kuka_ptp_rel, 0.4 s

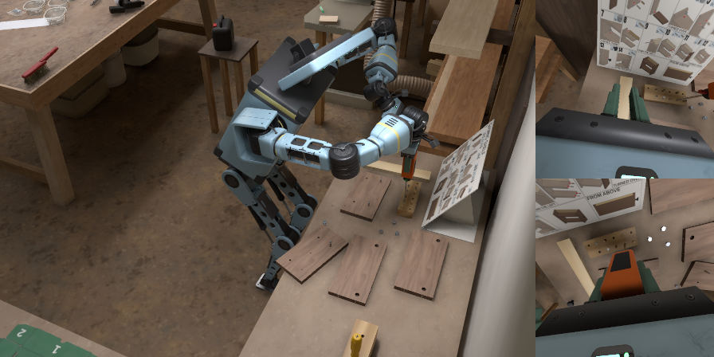R joints 124 15 -87 78 93 -97 -117, 561 -53 1002, 4 -3 -100, 0 -100 3, 42. L joints 145 43 -118 135 51 -74 -78, 504 172 993, 71 0 -70, 1 -100 0, 18. Torso joints 400. Base. Camera 771 -1571 2312, -34 65 -68, 90 42 -5

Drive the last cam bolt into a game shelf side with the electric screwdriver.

R: PTP_REL {A1 -0.50, A2 0.34, A3 0.41, A4 -2.00, A5 1.10, A6 0.20, A7 -2.18}
R: GRIP(31.8)
L: PTP_REL {A1 -0.19, A2 -0.01, A3 -0.12, A4 -0.03, A5 -0.19, A6 0.07, A7 0.08}
SET_torso({t1 0.9})
